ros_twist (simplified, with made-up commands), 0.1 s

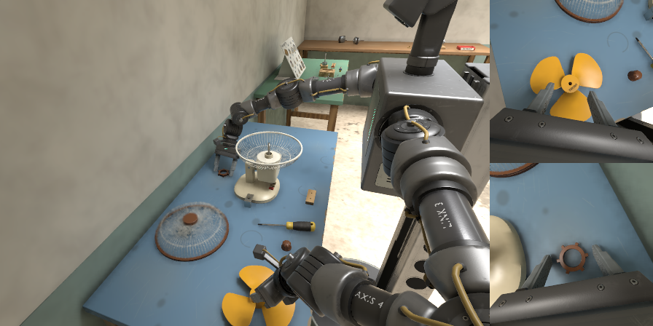R 690 -114 16, 7 50 -86, 99 -14 0, 77. L 317 422 92, 46 -24 -86, -47 -88 0, 64. Base. Camera 206 800 728, 32 -77 -55, -93 -36 -3

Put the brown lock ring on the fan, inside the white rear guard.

right_twist: {linear: {x: -0.001, y: -0.001, z: -0.005}, angular: {x: 0.00, y: 0.01, z: -0.04}}
right_gripper: {position: 0.047}
left_twist: {linear: {x: 0.000, y: 0.000, z: 0.000}, angular: {x: 0.00, y: 0.00, z: 0.00}}
left_gripper: {position: 0.064}
cmd_vel: {linear: {x: 0.000, y: 0.000}, angular: {z: 0.00}}
